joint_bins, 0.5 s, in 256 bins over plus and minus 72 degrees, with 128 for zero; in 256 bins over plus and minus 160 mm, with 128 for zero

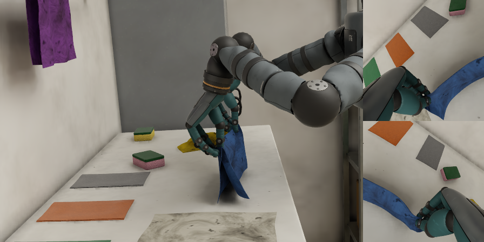R joints 65 26 -58 112 56 -111 78, 412 -51 124, -31 9 -95, 94 -14 -32, 0, tips 17 38 125, 20 51 126, 4 46 124, -13 47 121, -28 49 110. L joints 65 44 -54 107 65 -97 45, 442 150 125, -32 0 -95, -94 13 32, 0, tips 17 -40 124, 21 -55 127, 4 -48 124, -12 -47 122, -28 -49 109. Torso joints 770. Camera 380 1201 401, 13 -97 -19, -99 -11 -8

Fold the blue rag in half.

148 114 104 142 153 120 207 0 128 128 129 128 128 128 128 128 128 128 128 128 128 128 128 133 128 129 115 142 130 83 0 128 128 128 128 128 128 128 128 128 128 128 128 128 128 128 128
